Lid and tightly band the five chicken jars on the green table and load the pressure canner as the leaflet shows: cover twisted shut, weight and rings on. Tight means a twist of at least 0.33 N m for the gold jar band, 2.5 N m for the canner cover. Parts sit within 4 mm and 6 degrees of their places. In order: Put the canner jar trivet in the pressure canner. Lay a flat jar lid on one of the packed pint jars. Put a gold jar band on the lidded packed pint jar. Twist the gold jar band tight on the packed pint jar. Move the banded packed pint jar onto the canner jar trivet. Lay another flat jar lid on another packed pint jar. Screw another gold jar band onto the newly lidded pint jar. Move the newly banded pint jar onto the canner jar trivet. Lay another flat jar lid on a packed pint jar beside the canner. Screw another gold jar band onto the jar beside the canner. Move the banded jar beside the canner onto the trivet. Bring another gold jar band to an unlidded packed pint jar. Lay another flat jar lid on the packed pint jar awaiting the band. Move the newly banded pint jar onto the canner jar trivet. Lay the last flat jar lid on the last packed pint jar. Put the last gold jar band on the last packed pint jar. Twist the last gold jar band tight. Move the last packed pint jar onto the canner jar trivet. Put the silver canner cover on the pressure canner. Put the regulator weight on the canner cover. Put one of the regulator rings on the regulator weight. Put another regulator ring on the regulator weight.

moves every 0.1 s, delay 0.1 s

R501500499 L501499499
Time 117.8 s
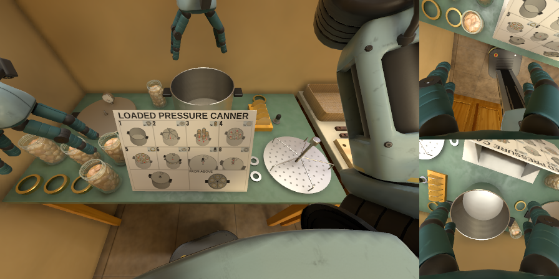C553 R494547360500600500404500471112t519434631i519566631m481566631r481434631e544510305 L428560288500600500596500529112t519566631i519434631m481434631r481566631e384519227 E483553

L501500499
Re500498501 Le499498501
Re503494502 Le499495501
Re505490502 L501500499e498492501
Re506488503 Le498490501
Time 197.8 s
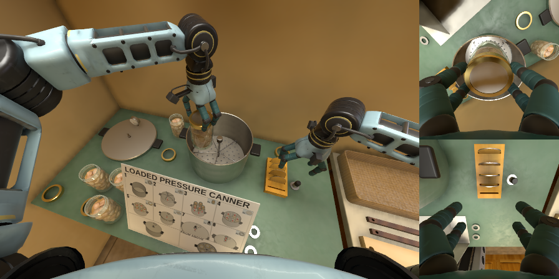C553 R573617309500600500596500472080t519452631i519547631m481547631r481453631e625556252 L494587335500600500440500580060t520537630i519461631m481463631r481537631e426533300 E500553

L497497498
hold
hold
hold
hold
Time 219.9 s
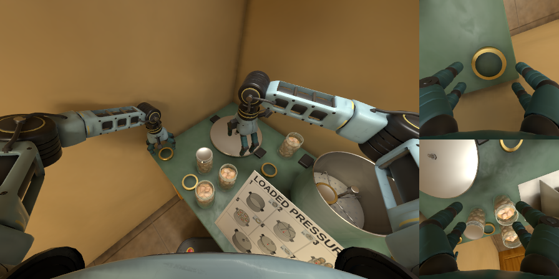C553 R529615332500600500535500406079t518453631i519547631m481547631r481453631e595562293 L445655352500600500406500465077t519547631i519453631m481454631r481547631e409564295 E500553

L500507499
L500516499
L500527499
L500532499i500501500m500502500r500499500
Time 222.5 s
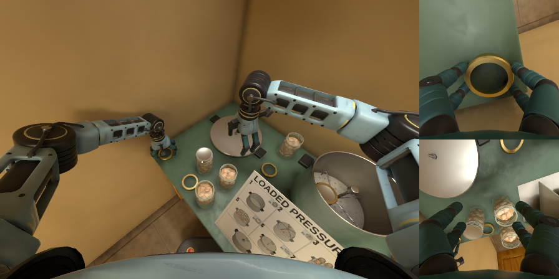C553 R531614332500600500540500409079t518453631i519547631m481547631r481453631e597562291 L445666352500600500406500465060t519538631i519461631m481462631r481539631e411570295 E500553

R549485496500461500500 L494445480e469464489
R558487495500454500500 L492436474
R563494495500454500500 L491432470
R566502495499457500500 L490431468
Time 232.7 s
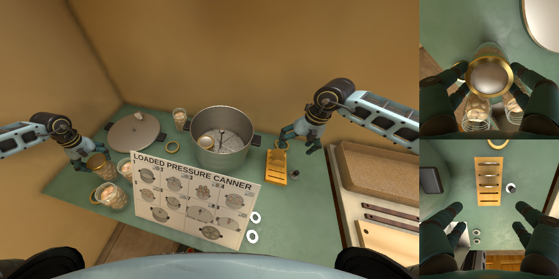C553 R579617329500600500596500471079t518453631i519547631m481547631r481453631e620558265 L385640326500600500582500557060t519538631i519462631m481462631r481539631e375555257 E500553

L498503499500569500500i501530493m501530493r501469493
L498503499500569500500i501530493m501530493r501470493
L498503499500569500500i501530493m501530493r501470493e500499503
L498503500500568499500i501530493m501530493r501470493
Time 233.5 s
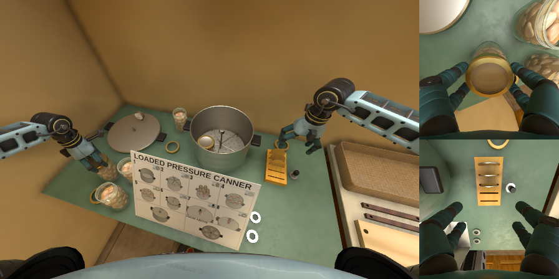C552 R579617330500600500596500471079t518453631i519547631m481547631r481453631e620559265 L385640327500600500543500410060t519538631i519462631m481463631r481539631e376555257 E500553

L499502500500544500500t500486499i501523496m501522496r501477496
L499502499500527500500t500495500i500508500m500508500r500492500
Lt500501500i500499500m500499500r500501500
Lt500503500i500497500m500497500r500503500
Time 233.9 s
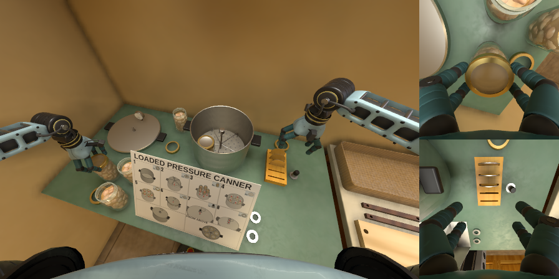C553 R579617330500600500596500471079t518453631i519547631m481547631r481453631e620558265 L385640327500600500506500400062t519539631i519461631m481462631r481540631e375556257 E500553

Lt500505500i500495500m500495500r500504500
L500501499t500506500i500493500m500492500r500506500
Li500495500m500494500
Lt500502500m500497500r500502500
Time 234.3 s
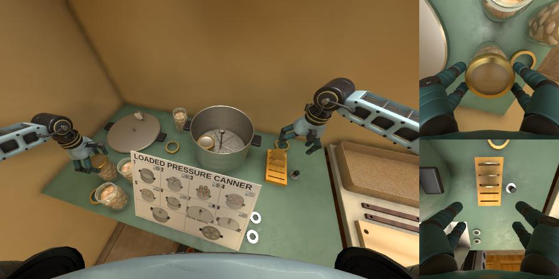C553 R580617329500600500596500471079t518453631i519547631m481547631r481453631e621558265 L385641326500600500504500400075t519546631i519455631m481455631r481546631e376556256 E500553

hold
Lt500499500
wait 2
L500498499500490500500
L501497498500479500500
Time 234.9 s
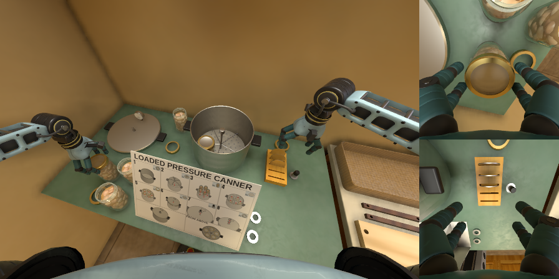C553 R579617329500600500596500471079t518453631i519547631m481547631r481453631e621558265 L385641326500600500507500400075t519546631i519454631m481454631r481546631e376556256 E500553

L501497498500463500500e500497502
Re500503500 L501498498500450500500
L501499499500441500500e500498503
L501499499500438500500
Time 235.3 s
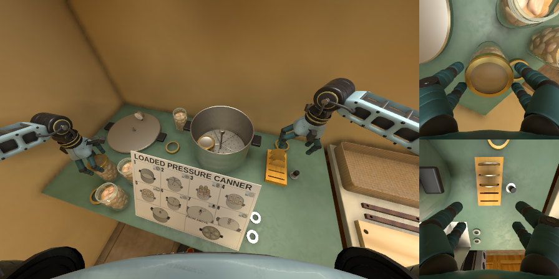C553 R579617329500600500596500471079t518453631i519547631m481547631r481453631e621559265 L385640326500600500548500412075t519545631i519454631m481454631r481546631e376555256 E500553

L500499499500437500500
L500499499500437500500
L500500499500437500500
L501499499500437500500
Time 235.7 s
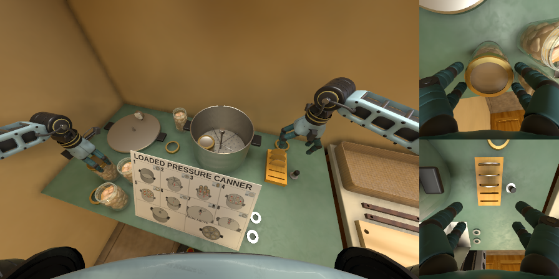C553 R579617329500600500596500471079t518453631i519547631m481547631r481453631e621559265 L385640326500600500598500479075t519545631i519454631m481454631r481546631e376555256 E500553

L501500499500437500500
L500499499500436500500e499497502
L500499499500436500500
L500499499500437501500
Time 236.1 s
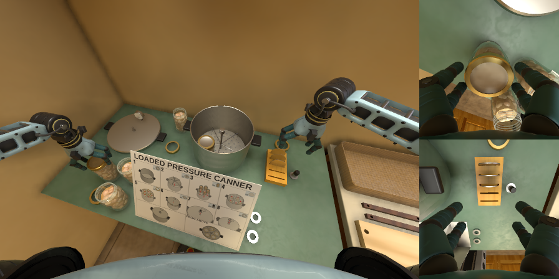C553 R579617329500600500596500471079t518453631i519547631m481547631r481453631e621559265 L385640326501600500590500544075t519545631i519454631m481454631r481546631e376555256 E500553

L501500499500437501500
L501499499500437501500
L501499499500437500500
L500500498500439500500t500499500i500501500m500501500r500499500
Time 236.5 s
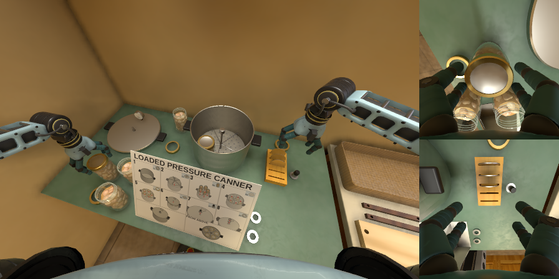C553 R579617329500600500596500471079t518453631i519547631m481547631r481453631e621559265 L386640326500600500535500594075t519545631i519454631m481454631r481546631e376555256 E500553

L500499499500448500500t500495500i500507500m500507500r500493500
L500499499500461500500i500505500m500505500r500495500
L500499499500477500500i500502500m500502500r500498500
Lt500490500i500515499m500515499r500486499
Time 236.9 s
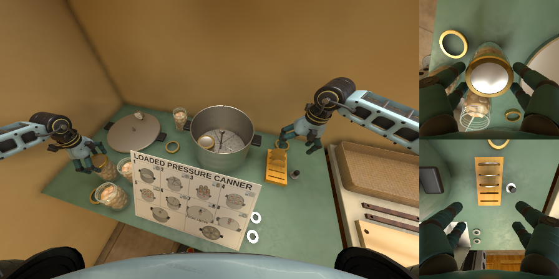C553 R579617329500600500596500471079t518453631i519547631m481547631r481453631e621559265 L385640326500600500477500597066t519541631i519459631m481459631r481542631e376555256 E500553

Lt500480497i500529495m500529495r500471495
L501500499500499500500t500472494i500540489m500541489r500460489
Li500538489
L501500499500501500500m500539488
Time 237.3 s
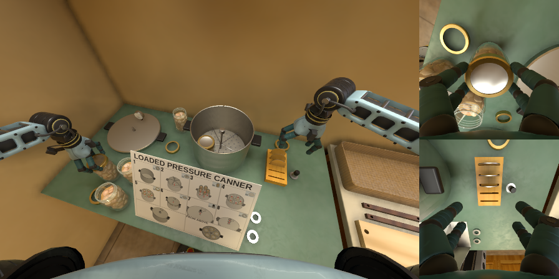C553 R579617329500600500596500471079t518453631i519547631m481547631r481453631e621559265 L385640326500600500472500596059t520538630i519462631m481461631r481538631e376555256 E500553

L501501499500510500500t499475495
L501503499500521500500e500496504
L501503499500537500500
L500503499501551500500
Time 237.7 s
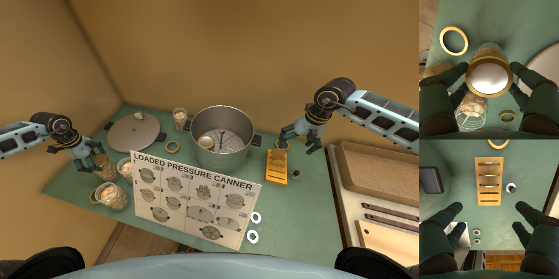C553 R579617329500600500596500471079t518453631i519547631m481547631r481453631e621559265 L385640326500600500493500600059t520538630i519463631m481462631r481538631e376555257 E500553

L500503499500560500500
L500503499500563500500
L500504499500564500500
L500506498501564500500
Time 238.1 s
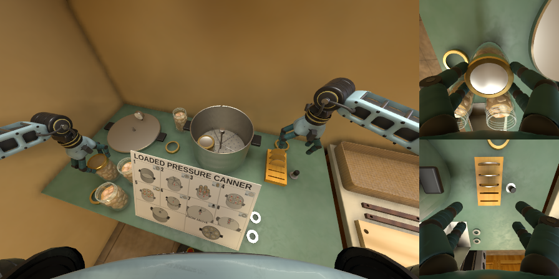C553 R579617329500600500596500471079t518453631i519547631m481547631r481453631e621559265 L385640327500600499553500585059t520537630i519462631m481462631r481538631e376555257 E500553

L500507498501564500500
L500508498500564500500
L500510498500564500500
L500511498500564499500e501501506
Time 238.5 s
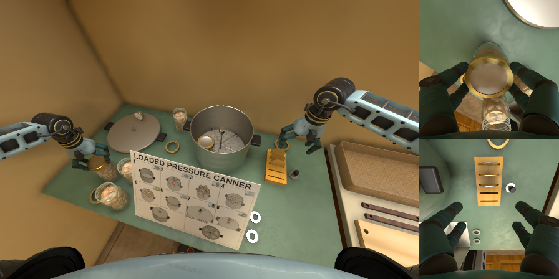C552 R579617330500600500596500471079t518453631i519547631m481547631r481453631e620559266 L385641327500600500597500525059t520537630i519462631m481461631r481538631e375555258 E500553

L499511498500564499500e501499504
L499511498499564500500
L499511498499564500500
L499511498499564500500
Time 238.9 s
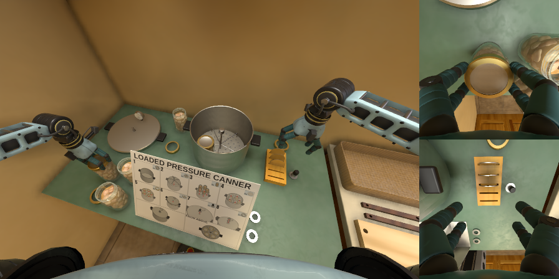C552 R579617330500600500596500471079t518453631i519547631m481547631r481453631e620559266 L385641327499600500588501452059t520537630i519462631m481461631r481538631e375555258 E500553

L499511498499564499500
L498511498499563499500
L498511498499554499500
L498511498499541500500
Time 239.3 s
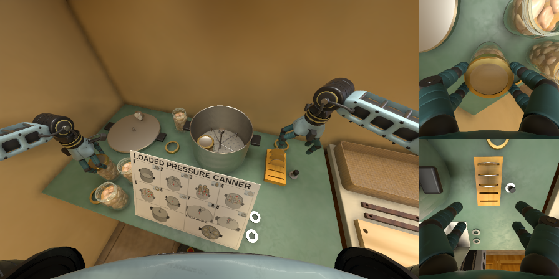C552 R579617330500600500596500471079t518453631i519547631m481547631r481453631e620559266 L385641327500600500526500403059t520537630i519462631m481462631r481538631e375556258 E500553

L498511498499525500500
L498511498499513500500
hold
hold
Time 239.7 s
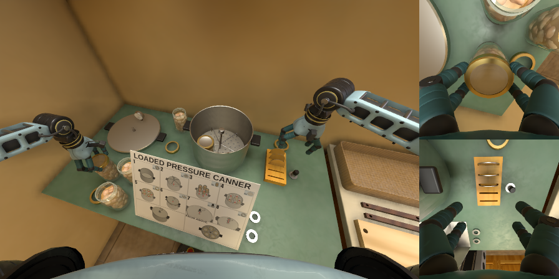C552 R579617330500600500596500471079t518453631i519547631m481547631r481453631e620559266 L385641327500600500506500400059t520537630i519462631m481462631r481538631e375556258 E500553

hold
L498507498
L498501498
L498494498
L498484498
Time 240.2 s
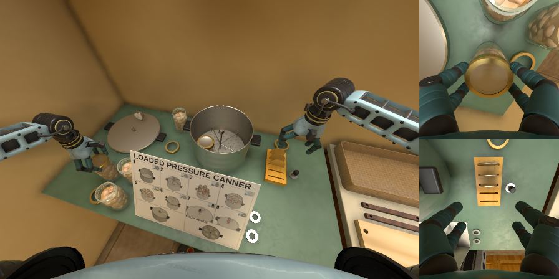C553 R579617329500600500596500471079t518453631i519547631m481547631r481453631e621559265 L386640326500600500505500400059t520537630i519462631m481461631r481538631e376555256 E500553

L500472498500501500500
L504460498501499500500
L511446499500495500500
L516436500500491500500
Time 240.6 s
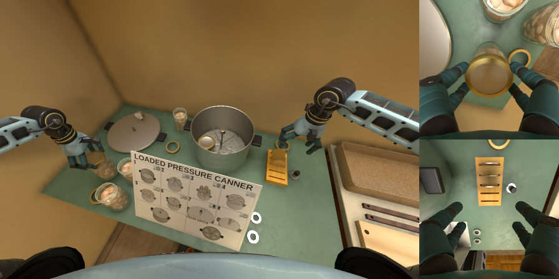C553 R580617329500600500596500471079t518453631i519547631m481547631r481453631e621559265 L387627326500600500507500400058t520537630i519462631m481461631r481538631e375554253 E500553

L522429502500488500500
L525426502500485500500
L531425503500482500500e504484510
L537427503499478500500e506481518
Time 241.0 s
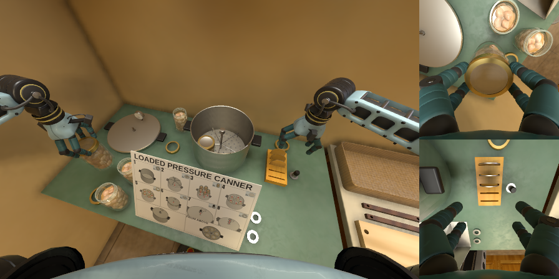C553 R580617329500600500596500471079t518453631i519547631m481547631r481453631e621559264 L395606327500600500523500403058t520537630i519462631m481461631r481538631e375550252 E500553

L544431503499474500500e508479522
L551435504500470500500e512476528
L555437504500468500500e515473530
L557439504500466500500e519471533
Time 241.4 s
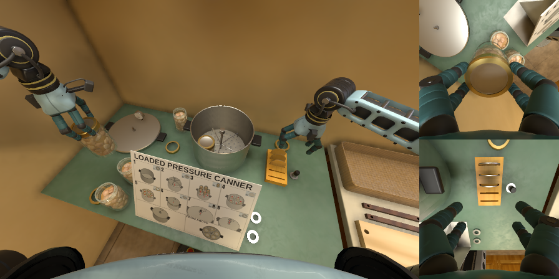C553 R580617329500600500596500471079t518453631i519547631m481547631r481453631e621559264 L413581329500600500558500418058t520537630i519462631m481461631r481538631e378543260 E500553

L558442504500466500500e523469534
L560446505500465500500e527468534
L564458505500462499500e531469534
L568472505500459499500e534472533
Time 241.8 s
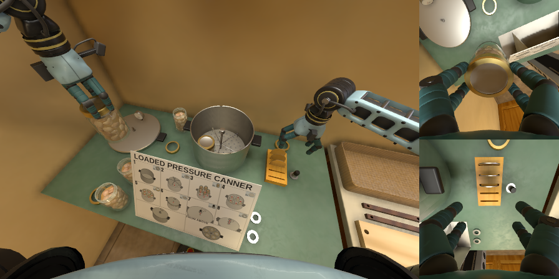C553 R579617329500600500596500471079t518453631i519547631m481547631r481453631e621559264 L430566331500600500584500445058t520537630i519462631m481461631r481538631e387532272 E500553

L573491505500457499500e537477533
L576504506500455500500e540481533
L578514506500455500500e544485533
L578518506501456499500e548488532
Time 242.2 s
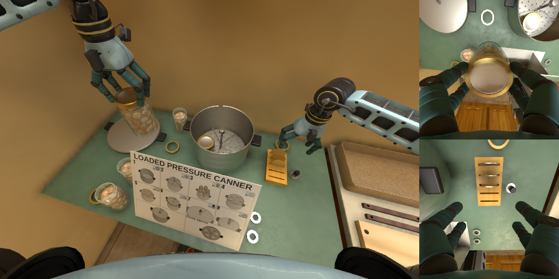C553 R579617329500600500596500471079t518453631i519547631m481547631r481453631e621559264 L455566333499600499600501495058t520537630i519462631m481461631r481538631e400525283 E500553

L578519506501464499500e552491531
L577520506501472499500e556495529
L578519505501483499500e561499527
L578519506e565504524
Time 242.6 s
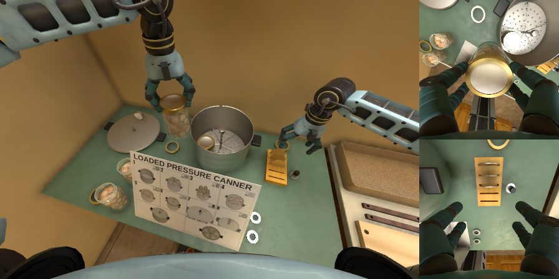C553 R579617329500600500596500471079t518453631i519547631m481547631r481453631e621559264 L482573335499600499595501531058t520537630i519462631m481461631r481538631e419522293 E500553

L578519506e568508520
L576520506e571512515
L571521505e569516510
L563521504e564519505
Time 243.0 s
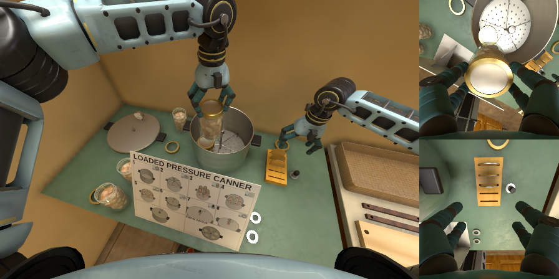C553 R579617329500600500596500471079t518453631i519547631m481547631r481453631e620559264 L511581338499600499594501533058t520537630i519462631m481461631r481538631e442526298 E500553

L547519502e548517501
L530515501
L513509500
hold
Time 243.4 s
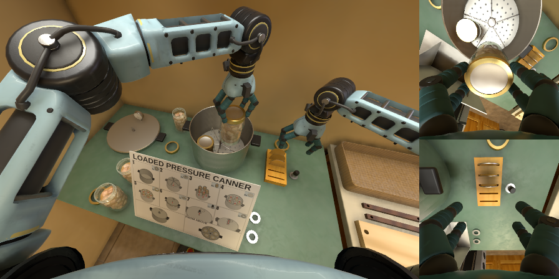C553 R579617329500600500596500471079t518453631i519547631m481547631r481453631e620559264 L521587339500600499594501533058t520537630i519462631m481461631r481538631e455531299 E500553

L500499499
hold
hold
hold
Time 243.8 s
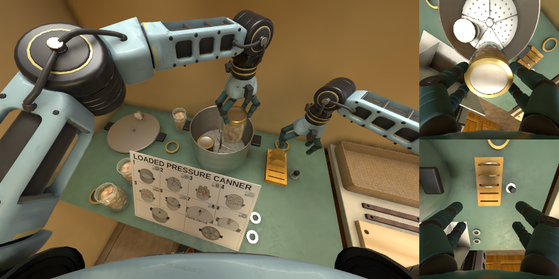C553 R579617329500600500596500471079t518453631i519547631m481547631r481453631e620559264 L522587339500600500594500533058t520537630i519462631m481461631r481538631e456531299 E500553

hold
hold
L496497497
hold
hold
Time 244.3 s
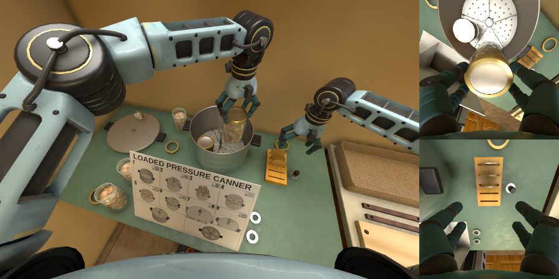C553 R579617329500600500596500471079t518453631i519547631m481547631r481453631e620559264 L521587339500600500594500533058t520537630i519462631m481461631r481538631e455531299 E500553

hold
L498498498
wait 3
L498502499
L498510500
